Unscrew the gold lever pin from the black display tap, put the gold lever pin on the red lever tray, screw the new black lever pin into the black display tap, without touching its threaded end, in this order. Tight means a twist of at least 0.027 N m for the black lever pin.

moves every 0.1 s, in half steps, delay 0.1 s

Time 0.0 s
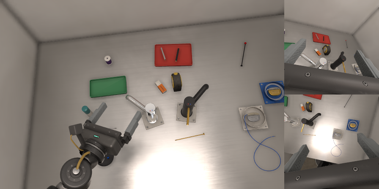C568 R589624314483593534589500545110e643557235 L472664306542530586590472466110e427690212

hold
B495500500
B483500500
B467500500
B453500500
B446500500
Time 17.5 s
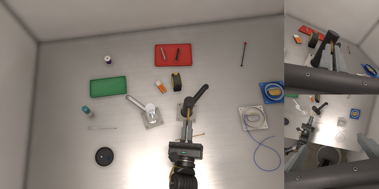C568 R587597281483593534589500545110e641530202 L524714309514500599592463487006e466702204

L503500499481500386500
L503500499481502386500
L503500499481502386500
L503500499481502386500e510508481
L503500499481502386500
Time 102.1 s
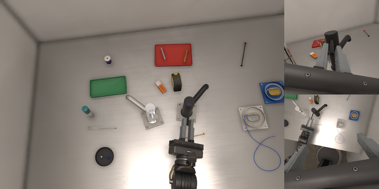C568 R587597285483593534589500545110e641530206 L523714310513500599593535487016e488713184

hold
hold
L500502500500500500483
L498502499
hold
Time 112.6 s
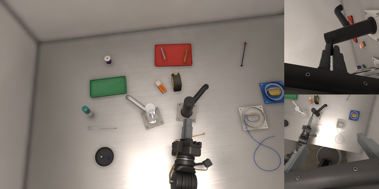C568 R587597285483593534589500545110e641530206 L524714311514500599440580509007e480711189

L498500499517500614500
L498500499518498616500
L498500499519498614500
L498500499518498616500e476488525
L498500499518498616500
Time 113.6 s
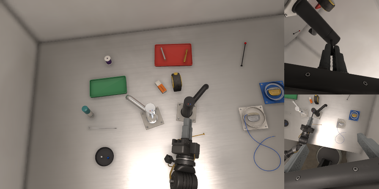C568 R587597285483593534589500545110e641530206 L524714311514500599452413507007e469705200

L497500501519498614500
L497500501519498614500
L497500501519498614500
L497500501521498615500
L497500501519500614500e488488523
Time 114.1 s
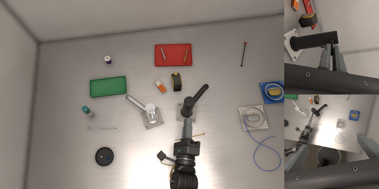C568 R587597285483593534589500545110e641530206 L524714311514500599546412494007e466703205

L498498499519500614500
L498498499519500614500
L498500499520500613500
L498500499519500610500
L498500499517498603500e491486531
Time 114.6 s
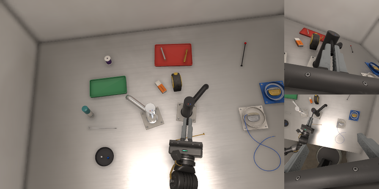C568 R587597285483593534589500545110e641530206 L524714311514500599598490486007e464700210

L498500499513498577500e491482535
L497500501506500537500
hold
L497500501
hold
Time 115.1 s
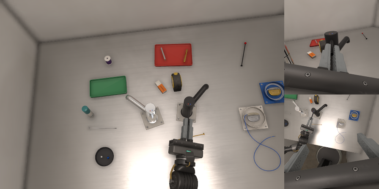C568 R587597285483593534589500545110e641530206 L524714311514500599594533487007e462697215

L497500501500498500515
hold
hold
hold
hold
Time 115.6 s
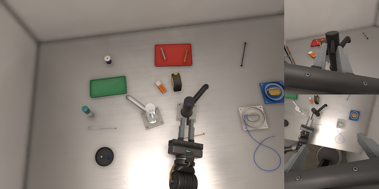C568 R587597285483593534589500545110e641530206 L523714311513500599593533488022e462697215

hold
hold
hold
hold
L499500491500500496500
L497500481499500491528
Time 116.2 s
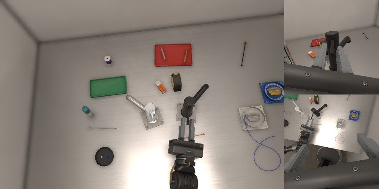C568 R587597285483593534589500545110e641530206 L523714311513500599594533488022e462697215

L495498465498500484500
L492494453496500479500
L490486441496502474500
L489478439496500474500
L491476449498500480500
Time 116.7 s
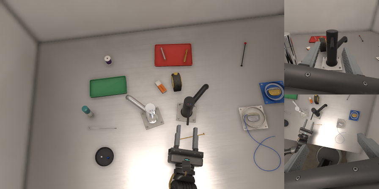C568 R587597285483593534589500545110e641530206 L522713302514500599597519487050e459698209

L495480465499500487500
L498488484501500494500
hold
hold
hold
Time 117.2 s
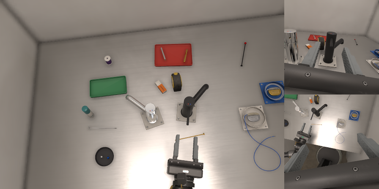C568 R587597285483593534589500545110e641530206 L521709294514500599599508486050e457697204

hold
hold
hold
hold
hold
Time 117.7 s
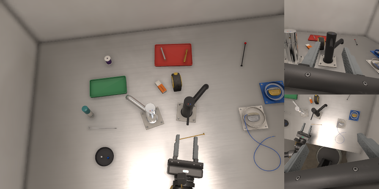C568 R587597285483593534589500545110e641530206 L521709294514500599599508487050e457697204

hold
hold
hold
hold
hold
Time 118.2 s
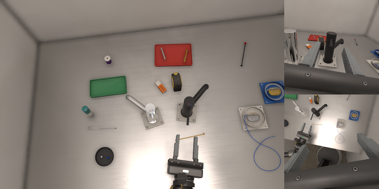C568 R587597285483593534589500545110e641530206 L521709294514500599599508487050e457697204

done
